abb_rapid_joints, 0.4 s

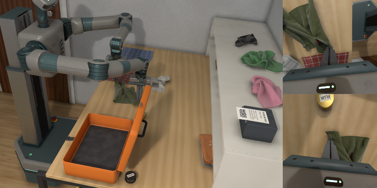R joints 97 15 -108 81 -81 75 -29, 667 -40 20, 0 0 -100, -100 -5 0, 2. L joints 95 31 -96 123 91 -85 1, 477 98 58, 0 1 -100, -100 1 0, 4. Torso joints 586. Base. Camera 875 -1472 1068, -11 81 -57, 98 18 6
T_ROB_R: MoveAbsJ [97.1,14.9,-108.1,81.1,-80.6,75.0,-29.1], vmax, fine, tool0;
T_ROB_R: g_MoveTo 2.4;
T_ROB_L: MoveAbsJ [94.8,31.0,-96.2,123.4,91.4,-85.0,1.4], vmax, fine, tool0;
T_ROB_L: g_MoveTo 3.5;
Set_torso [586.3];
Set_base [0.0,0.0,0.0];

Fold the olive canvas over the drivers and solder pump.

T_ROB_R: MoveAbsJ [96.9,15.0,-108.2,81.5,-80.9,74.7,-28.7], vmax, fine, tool0;
T_ROB_R: g_MoveTo 0.0;
T_ROB_L: MoveAbsJ [93.9,31.9,-96.5,122.3,90.6,-84.3,0.1], vmax, fine, tool0;
T_ROB_L: g_MoveTo 5.9;
Set_base [-0.1,-0.2,0.0];
